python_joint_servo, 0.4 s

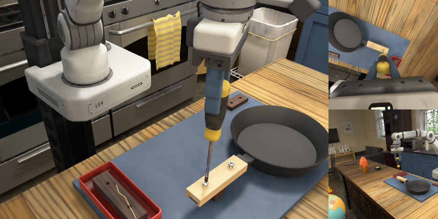R joints 15 37 53 0 90 -37, 677 -169 250, 0 -1 -100, 37 -93 1, 31. Torso joints 487. Camera 896 -503 508, -57 59 -58, 72 70 0
arm.servo_j([0.266, 0.639, 0.931, -0.004, 1.567, -0.646])
arm.gripper.move(0.031)
torso.move(0.487)

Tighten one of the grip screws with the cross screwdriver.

arm.servo_j([0.265, 0.631, 0.944, -0.002, 1.561, -1.629])
arm.gripper.move(0.022)
